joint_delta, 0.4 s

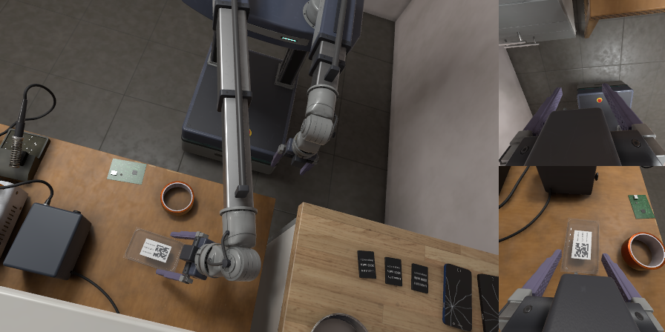R joints -15 236 235 -38 -102 105, 880 -87 40, -4 -63 -78, -100 6 0, 80. L joints 0 41 58 0 -90 0, 549 171 -13, 0 0 -100, 0 -100 0, 80. Torso joints 486. Camera 985 -24 892, -41 8 -91, -21 96 18

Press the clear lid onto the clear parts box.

R474481480411458497500
